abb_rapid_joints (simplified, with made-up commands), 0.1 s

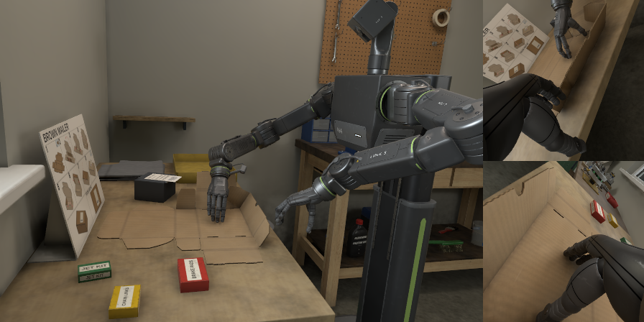R joints 52 29 -70 82 80 -52 -38, 519 -32 813, 2 3 -100, 21 98 3, 81, tips 13 -11 103, 18 88 104, 3 90 105, -11 90 102, -24 88 86. L joints 81 77 -122 139 12 -37 63, 363 196 865, 12 -4 -99, -82 57 -12, 63, tips 13 -2 104, 18 -77 105, 3 -77 105, -10 -78 102, -23 -79 90. Torso joints 732. Base. Camera 716 1017 1221, -23 -95 -21, -97 22 5
T_ROB_R: MoveAbsJ [51.9,28.7,-69.9,81.5,80.4,-52.0,-38.4], v10, fine, tool0;
T_ROB_R: g_MoveTo 80.6;
T_ROB_R: Set_thumb [12.7,-10.8,102.8];
T_ROB_R: Set_index [17.6,88.4,104.5];
T_ROB_R: Set_middle [3.4,89.9,105.1];
T_ROB_R: Set_ring [-10.8,89.9,102.5];
T_ROB_R: Set_little [-23.5,88.0,85.6];
T_ROB_L: MoveAbsJ [80.6,77.2,-121.6,138.5,12.3,-36.7,63.1], v10, fine, tool0;
T_ROB_L: g_MoveTo 62.8;
T_ROB_L: Set_thumb [12.6,-1.9,104.4];
T_ROB_L: Set_index [17.6,-77.2,105.1];
T_ROB_L: Set_middle [3.3,-77.2,104.9];
T_ROB_L: Set_ring [-10.3,-77.5,102.1];
T_ROB_L: Set_little [-23.1,-78.6,90.4];
Set_torso [731.8];
Set_base [0.0,0.0,0.0];

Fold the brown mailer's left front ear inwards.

T_ROB_R: MoveAbsJ [51.7,27.8,-70.4,79.5,80.3,-52.1,-39.0], v80, fine, tool0;
T_ROB_R: Set_thumb [12.7,-5.2,103.7];
T_ROB_R: Set_index [17.7,88.7,104.1];
T_ROB_R: Set_middle [2.6,91.2,106.4];
T_ROB_R: Set_little [-23.5,88.2,85.7];
T_ROB_L: MoveAbsJ [64.1,73.8,-116.7,134.4,-19.5,-42.7,88.8], v800, fine, tool0;
T_ROB_L: g_MoveTo 61.5;
T_ROB_L: Set_thumb [12.6,-2.2,104.5];
T_ROB_L: Set_index [17.6,-76.2,105.1];
T_ROB_L: Set_middle [3.3,-76.2,104.9];
T_ROB_L: Set_ring [-10.3,-78.0,102.1];
T_ROB_L: Set_little [-23.1,-78.7,90.6];
Set_torso [731.0];
